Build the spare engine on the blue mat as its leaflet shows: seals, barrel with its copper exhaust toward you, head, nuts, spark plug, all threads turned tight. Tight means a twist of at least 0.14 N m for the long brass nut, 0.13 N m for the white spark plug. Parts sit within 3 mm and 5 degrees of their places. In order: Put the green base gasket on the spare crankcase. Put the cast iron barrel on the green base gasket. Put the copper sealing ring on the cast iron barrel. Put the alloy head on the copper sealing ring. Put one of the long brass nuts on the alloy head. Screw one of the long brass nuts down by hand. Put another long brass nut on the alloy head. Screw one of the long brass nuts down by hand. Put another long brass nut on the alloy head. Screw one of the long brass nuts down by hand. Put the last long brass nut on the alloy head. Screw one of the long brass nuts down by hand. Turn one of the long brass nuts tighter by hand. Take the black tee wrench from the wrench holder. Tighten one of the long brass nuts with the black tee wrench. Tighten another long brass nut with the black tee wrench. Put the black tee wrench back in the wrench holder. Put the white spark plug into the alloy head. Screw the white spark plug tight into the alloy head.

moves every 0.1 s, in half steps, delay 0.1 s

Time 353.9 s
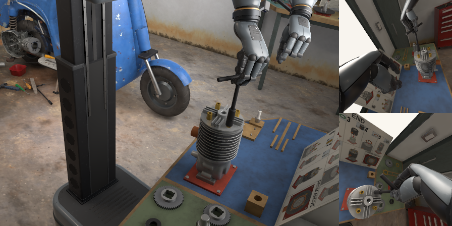C534 R554597442477597507540516410000t517538623i524551624m506554624r487556620e478514430 L598604496475596485495514599008t517470623i525437625m506456575r487460566e571533600

R499500498498530501500
R498498497498532501500
R499498498500532500500
R499500498500532500500
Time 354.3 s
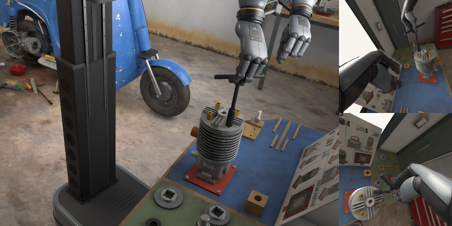C534 R554597442479597512518516403000t517538623i524551624m506554624r487556620e481516432 L598604496475596485495514599008t517470623i525437625m506456575r487460566e571533600

R499500498500532503500
R498498497500532503500
R498498497500532500500
R499500498500530500500
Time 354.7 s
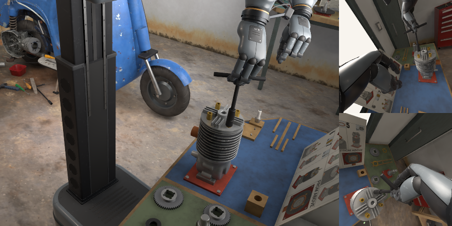C534 R554597441482597517493516401000t517538623i524551624m506554624r487556620e484518433 L598604496475596485495514599008t517470623i525437625m506456575r487460566e571533600

R499500498500530503500
R496498498500532503500
R496498498500532500500
R499500498500532500500
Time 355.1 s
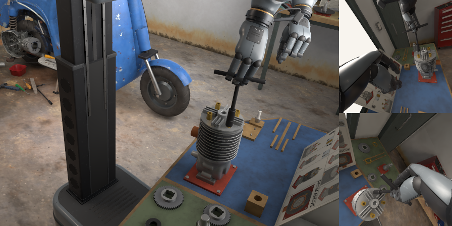C534 R554597441487597520470516406000t517538623i524551624m506554624r487556620e486520435 L598604496475596485495514599008t517470623i525437625m506456575r487460566e571533600

R498500497501532502500
R496498498501530502500
R496498498498530501500
R497498500500532503500
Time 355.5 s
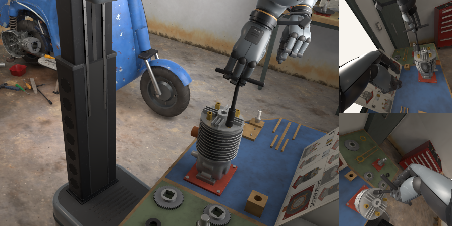C534 R554597441492597523448515416000t517538623i524551624m506554624r487556620e487523436 L597604496475596485495514599008t517470623i525437625m506456575r487460566e571533600

R497498500501532502500
R497498500500532500500
R496498498500532500500
R496498498501532502500
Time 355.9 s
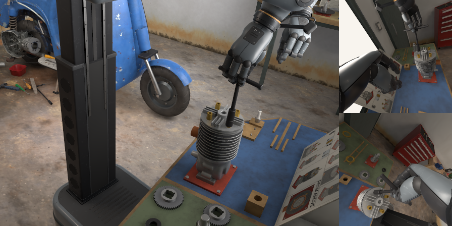C534 R554597441498597524429516431000t517538623i524551624m506554624r487556620e488525437 L598604496474596485495514599008t517470623i525437625m506456575r487460566e571533600

R497498500501532502500
R497500500500530503500
R496500501500530503500
R496498501500532500500
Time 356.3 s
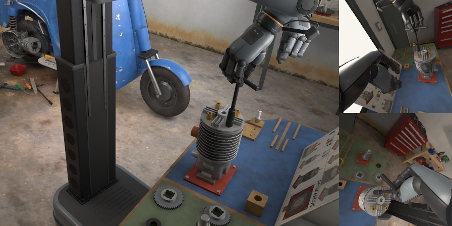C534 R554597441503597524415515450000t517538623i524551624m506554624r487556620e489528437 L598604496474596485495514599008t517470623i525437625m506456575r487460566e571533600

R496498498500532500500
R496498498501532502500
R496498501501532502500
R496498501500532500500
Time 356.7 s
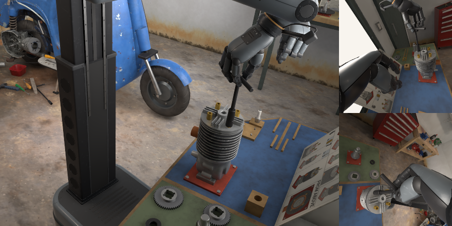C534 R553597440509597523405515473000t517538623i524551624m506554624r487556620e488530436 L597604495474596485495514599008t517470623i525437625m506456575r487460566e571533600

R497498500498530501500
R496498501501532502500
R496498501501532502500
R497498500500532500500
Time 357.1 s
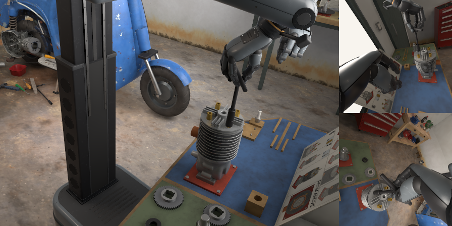C534 R553597440514597520401515497000t517538623i524551624m506554624r487556620e487532435 L598604496474596485495514599008t517470623i525437625m506456575r487460566e571533600

R497498500500532500500
R496498501501532502500
R496498501501530502500e488500491
R497498502500530500500
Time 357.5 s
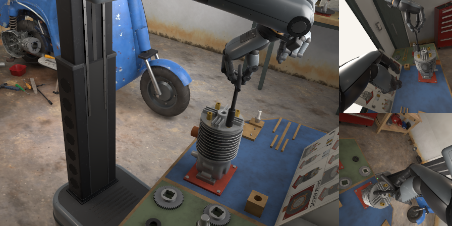C534 R553598440518597516403515520000t517538623i524551624m506554624r487556620e485533433 L597604496474596485495514599008t517470623i525437625m506456575r487460566e571533600

R497496502500532500500
R496496501501532502500
R497498500501532502500
R497498502500532500500
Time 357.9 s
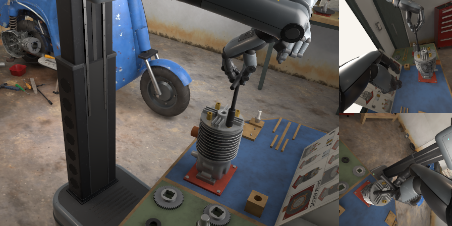C534 R553598440521597511411515543000t517538623i524551624m506554624r487556620e482534430 L598604495474596485495514599008t517470623i525437625m506456575r487460566e571533600

R497496502500532500500
R497496502501532502500
R498496501501530502500
R498496501500530500500
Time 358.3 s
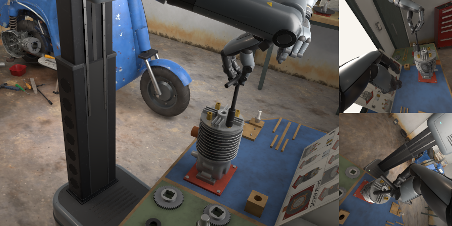C534 R552598441523597506424514563000t517538623i524551624m506554624r487557620e478535427 L598604496474596485495514599008t517470623i525437625m506456575r487460566e571533600

R496496501500532500500
R496496501500532500500
R496496501501532502500
R498496501501532502500
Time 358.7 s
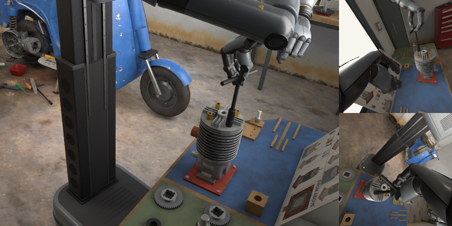C534 R552598441524597500441514580000t516538623i524551624m506554625r486557620e474536424 L598604496474596485495514599008t517470623i525437625m506456575r487460566e571533600

R498496501500532500500
R497496500500534500500
R497496500500534500500
R497496500500534500500
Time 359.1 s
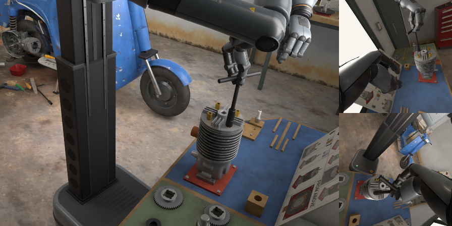C534 R552598441523597494462514591000t516538623i524551624m506554625r486558620e469536421 L598604496474596485495514599008t517470623i525437625m506456575r487460566e571533600

R498496501500532500500
R499496498500526500500
R499496498500518500500
R497498500500496500500
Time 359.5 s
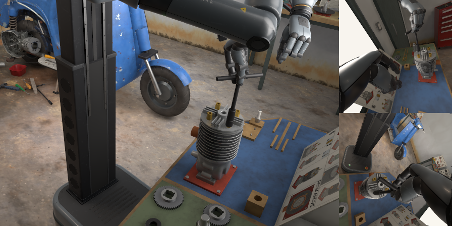C534 R552598442522597490480514597000t515538623i524550624m506555625r486560621e465536419 L598604496474596485495514599008t517470623i525437625m506456575r487460566e571533600

Rt502526488i500491496m500485491r500493497
hold
hold
hold
R499498498500504500500
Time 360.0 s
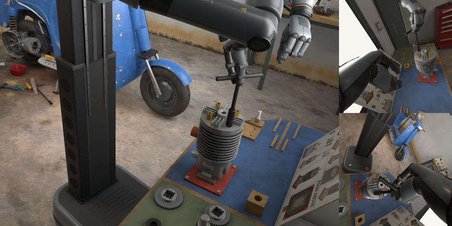C534 R552598442522597491475514596000t515538623i524550624m506554624r486559620e466536420 L598604496474596485495514599008t517470623i525437625m506456575r487460566e571533600

R500498500500508500500
R498498501500510500500
R497498500500510500500
R499498498500510500500
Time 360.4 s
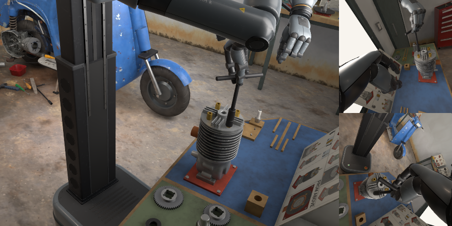C534 R552598442522597490481514597000t515537623i524550624m506555624r486560620e465536419 L598604496474596485495514599008t517470623i525437625m506456575r487460566e571533600

R499498498500510500500t503527488i500492497
R499498498500508500500
hold
R499498498
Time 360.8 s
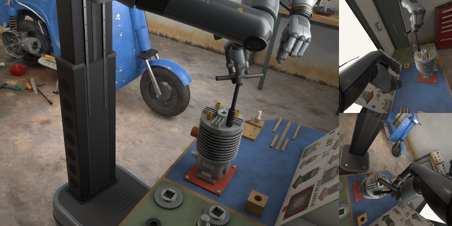C534 R552598442521597489485514598000t515537623i524550624m506555624r486561620e464536419 L597604496474596485495514599008t517470623i525437625m506456575r487460566e571533600

hold
hold
R499498498500506500500
R499498498500510500500t504527488
R497498500500512500500
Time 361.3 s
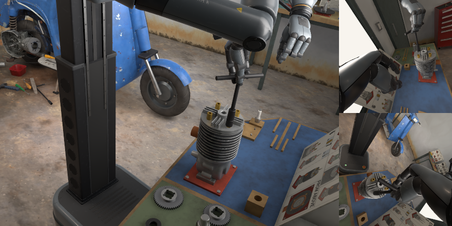C534 R552598442521597489488514598000t515537623i524550624m506555624r486561620e464536419 L598604496474596485495514599008t517470623i525437625m506456575r487460566e571533600

R499496498500512500500
hold
hold
R498498501500506500500
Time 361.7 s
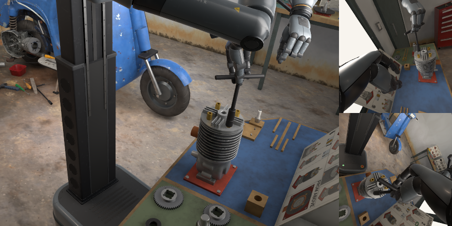C534 R552598442520597488493514599000t515538623i524550624m506555624r486561620e463535418 L598604496474596485495514599008t517470623i525437625m506456575r487460566e571533600

R498498501500512500500
R499496498500514500500
R499496498500514500500
R499496498500512500500t505527488
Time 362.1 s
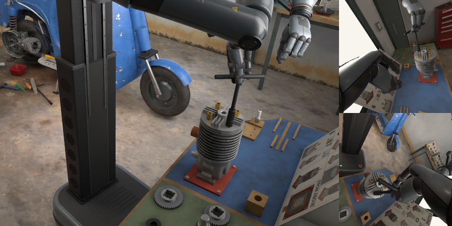C534 R552598442519597486500514599000t515537623i524550624m506555624r486561620e461535418 L598604496474596485495514599008t517470623i525437625m506456575r487460566e571533600

R499496498500512500500
R497498500500498500500
hold
hold
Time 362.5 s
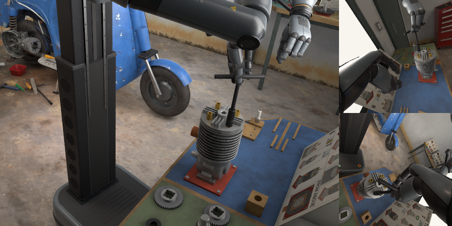C534 R552598442519597487500514599000t516537623i524550624m506555624r486561620e461535418 L598604496474596485495514599008t517470623i525437625m506456575r487460566e571533600

hold
hold
R500498500500506500500
R500498500500510500500
R497498500500512500500
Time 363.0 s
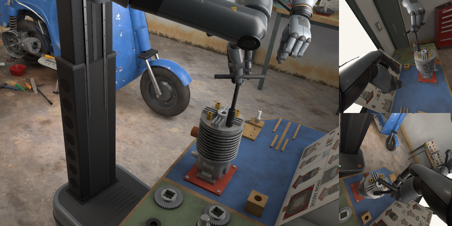C534 R552598442519597486503514599000t516537623i524550624m506554624r486561620e461535418 L598604496474596485495514599008t517470623i525437625m506456575r487460566e571533600

R498498501500512500500
R500498500500512500500
R497498500500512500500
R497498500500510500500
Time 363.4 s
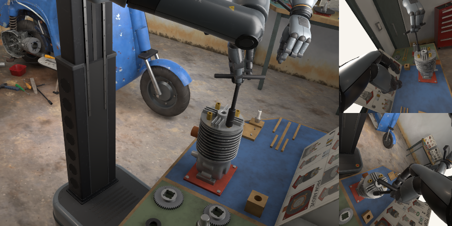C534 R552598443517597485510513599000t516537623i524550624m506554624r486561620e460535417 L598604496474596485495514599008t517470623i525437625m506456575r487460566e571533600

hold
hold
R499498498500486500500t506527488i500494497m500486492
R498498497500468500500
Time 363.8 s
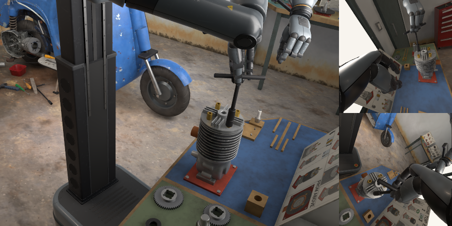C534 R552598443517597485511513599000t516537623i524550624m506554624r486561620e460535417 L598604496474596485495514599008t517470623i525437625m506456575r487460566e571533600

R498498497500464500500
R499498498500466500500
R497494500499480498500i499491496
R497490500499494498500
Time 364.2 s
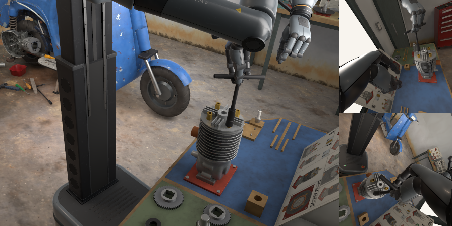C534 R552598442520597490485513598000t518539623i524552624m506554624r486557619e464536419 L598604495474596485495514599008t517470623i525437625m506456575r487460566e571533600

R498482501
R500474503
R498474501
R498476501
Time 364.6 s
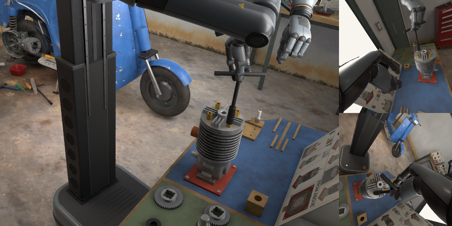C534 R552594442521597489484514598000t518538623i524552624m506554624r487556619e464534419 L597604495475596485495514599008t517470623i525437625m506456575r487460566e571533600

R498480501t502526489i499489496
R500488500500498500500
R501494504498486501500
R500496507498472504500
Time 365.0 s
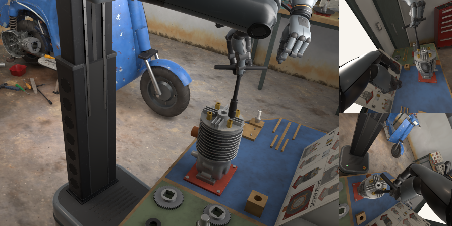C534 R552591442521597490482514597000t519539623i524552625m506554624r487555618e465533419 L597604495475596485495514599008t517470623i525437625m506456575r487460566e571533600

R500498507500462503500
R500498507500454500500
R498496507499446498500t501526488r500499500
R495494506500438500500
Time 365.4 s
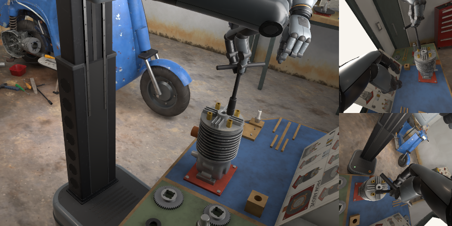C534 R552591444522597496453514587000t519539623i524552625m506554624r487555618e472533423 L598604496474596485495514599008t517470623i525437625m506456575r487460566e571533600

R496496508500432500500
R497496510499428498500
R497496510499422498500
R498496511498416501500
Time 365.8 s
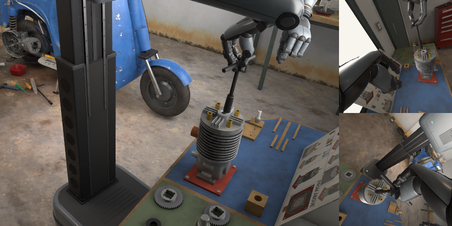C534 R551590446522597508415515551000t518539623i524552625m506554624r487556619e480531429 L597604495475596485495514599008t517470623i525437625m506456575r487460566e571533600

R500496513497412500500
R499496516499408498500e528470527
R498496517499406498500e521454524
R498496517496404498500t500526488i499488495m500487493r500498499e509450518
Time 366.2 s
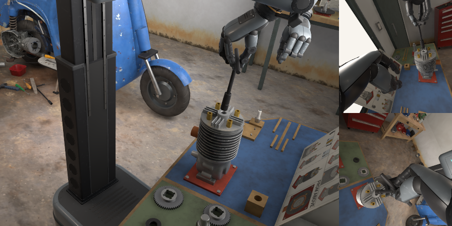C534 R551589449511597519402514485000t518539623i524552625m506554624r487556619e486524435 L598604496474596485495514599008t517470623i525437625m506456575r487460566e571533600

R497496520496402498500e504460512
R497496522496400498500e496462505
R494498522495400496500e490458500
R492498523495400496500
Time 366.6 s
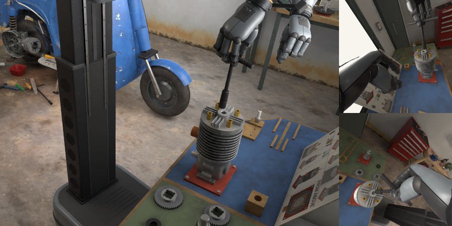C534 R550589453497598519439513422000t518539623i524552624m506554624r487556619e486516436 L598604496474596485495514599008t517470623i525437625m506456575r487460566e571533600

R490498527493402498500
R490498527490404497500
R489500528489406496500e471472484
R486502528489408496500e467482480
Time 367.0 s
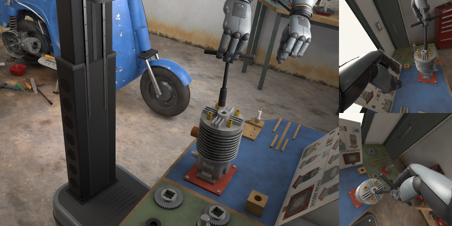C534 R548590458488599507509508401000t518539623i524552624m506554624r487556619e481508434 L597604496474596485495514599008t517470623i525437625m506456575r487460566e571533600

R483502528488412497500
R483502528486416498500
R482504526486420498500
R481506524486426498500
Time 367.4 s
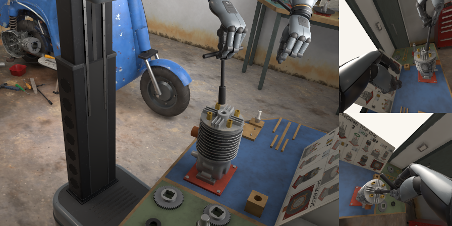C534 R544591463490599488569498428000t518539623i524552624m506554624r487556619e473504430 L597604495474596485495514599008t517470623i525437625m506456575r487460566e571533600

R481506524486432498500
R481506522486438498500
R483504518486446498500
R485504516486454498500t499526488r500499500
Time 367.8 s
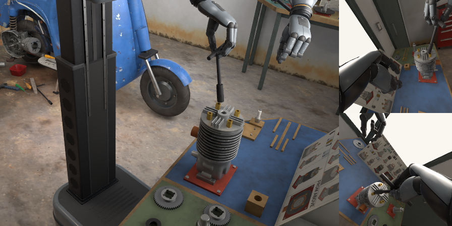C534 R541593468500597475596492471000t518539623i524552624m506554624r487556619e467501428 L597604496474596485495514599008t517470623i525437625m506456575r487460566e571533600

R488504514487460500500
R490504510490470500500
R492502506494484499500e496494501
R497500502499494498500r500497499e498494501
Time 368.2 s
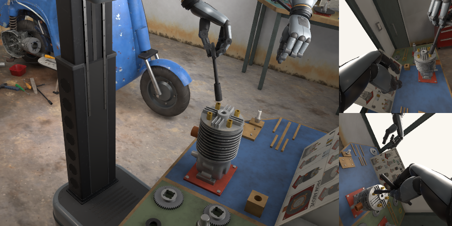C534 R538594470508594467600491499000t517538623i524552624m506554624r487557620e465500427 L597604496474596485495514599008t517470623i525437625m506456575r487460566e571533600

R500498500
hold
R499498498
R498498494500502503500
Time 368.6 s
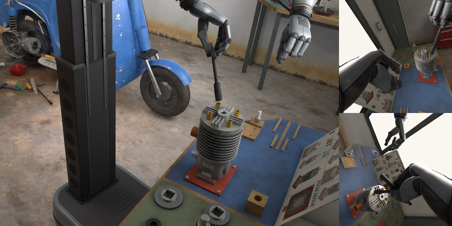C534 R538594470509594467600490500000t517538623i524552624m506554624r487557620e465499427 L597604496475596485495514599008t517470623i525437625m506456575r487460566e571533600

R496498491499502506500
R497498492500502503500
R498500497
R497502500
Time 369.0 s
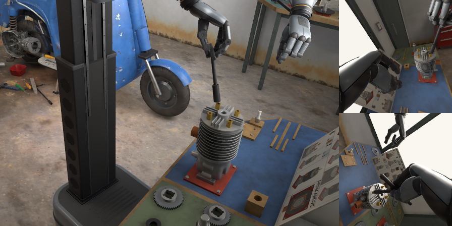C534 R538594468507594467600493499000t517538623i524552624m506554624r487557620e464499427 L597604496475596485495514599008t517470623i525437625m506456575r487460566e571533600

R498504501
hold
hold
R500500500
hold
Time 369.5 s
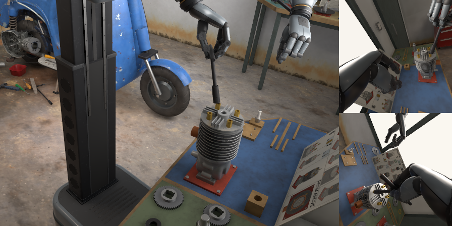C534 R538595468507594467600493499000t517538623i524552624m506554624r487557620e465500427 L597604496474596485495514599008t517470623i525437625m506456575r487460566e571533600

hold
R498498501
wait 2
R501498502
R504498502
R506500501498498501500
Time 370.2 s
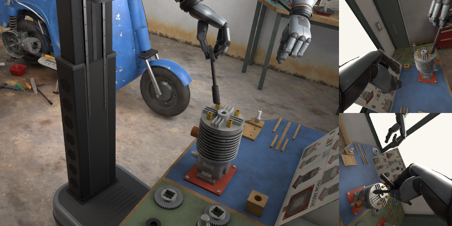C534 R538595469507594467600493499000t517538623i524552624m506554624r487557620e465500427 L597604496475596485495514599008t517470623i525437625m506456575r487460566e571533600

R506500498
R505498496
R503498498
R505498496
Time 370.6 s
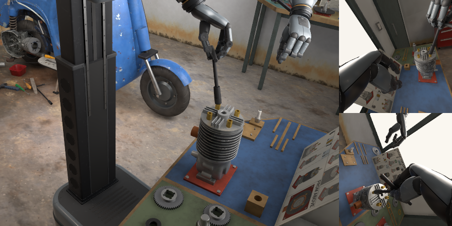C534 R539595468506594466600493500000t517538623i524552624m506554624r487557620e466500427 L598604496474596485495514599008t517470623i525437625m506456575r487460566e571533600

R509496496502500503500
R511496494503500508500
R510496493504500509500
R510496493506500508500
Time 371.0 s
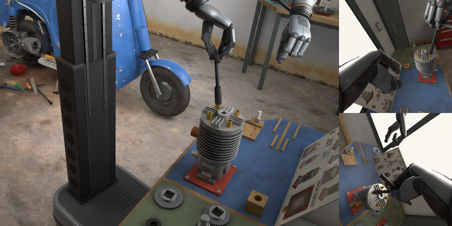C534 R541595467502595468600497500000t517538623i524552624m506554624r487557620e465499427 L597604496475596485495514599008t517470623i525437625m506456575r487460566e571533600

R511496494505500506500
R511498494505500506500
R511498494503500508500
R510498493503500508500
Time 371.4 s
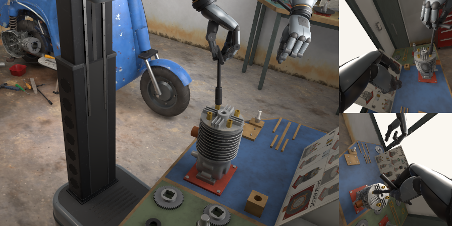C534 R543594466497596472600503500000t517538623i524552624m506554624r486557620e466500427 L597604496475596485495514599008t517470623i525437625m506456575r487460566e571533600

R511498494505500506500
R511498494506500508500
R511498494506500508500
R510500493505500506500
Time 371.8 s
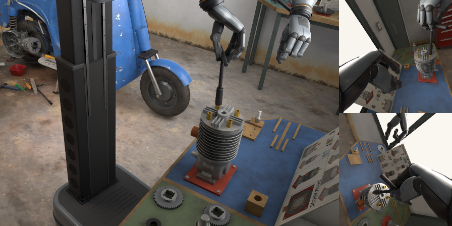C534 R545594465491596475600510500000t517538623i524552624m506554624r486557620e466501427 L597604496475596485495514599008t517470623i525437625m506456575r487460566e571533600

R510500493504500509500
R511502494503500508500
R508504497504500505500
R502504499
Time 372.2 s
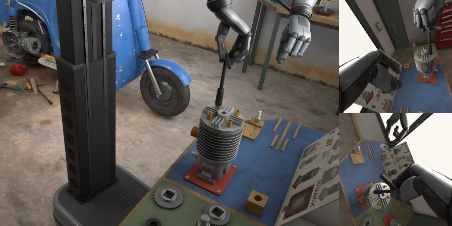C534 R548595463485596478599516500000t517538623i524552624m506554624r486557620e468503427 L597604496475596485495514599008t517470623i525437625m506456575r487460566e571533600

R502506499501500502500e505500504
R500508500501500502500
R500506500
R500504500
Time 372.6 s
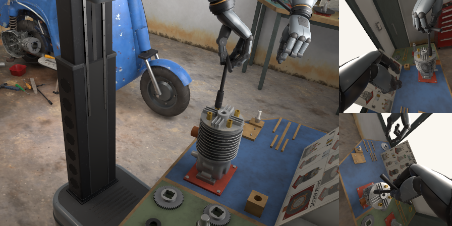C534 R548597463483596480598517501000t517538623i524552624m506554624r487557620e468504427 L597604496475596485495514599008t517470623i525437625m506456575r487460566e571533600

hold
hold
R498498501
hold
R498498501500506500500
